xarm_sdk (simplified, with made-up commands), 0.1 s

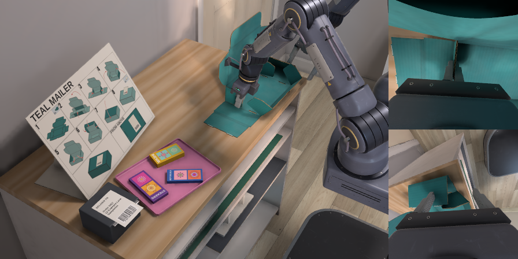R 413 -232 61, 26 25 -93, -93 31 -18, 95. L 528 26 17, 21 -1 -98, -2 -100 0, 2. Base. Camera -83 1233 1040, 42 -63 -65, -83 -55 0
right.set_servo_cartesian([412.7, -231.6, 61.0, -169.3, 18.5, -104.8])
right.set_gripper_position(735)
left.set_servo_cartesian([527.8, 26.1, 16.7, 179.8, -12.4, -1.3])
left.set_gripper_position(16)
base.move(0.0, 0.0, 0.0)

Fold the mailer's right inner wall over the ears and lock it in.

right.set_servo_cartesian([410.8, -211.7, 67.4, -163.4, 13.7, -110.8])
right.set_gripper_position(733)
left.set_servo_cartesian([526.3, 26.9, 2.3, 179.9, -12.0, -0.8])
left.set_gripper_position(0)
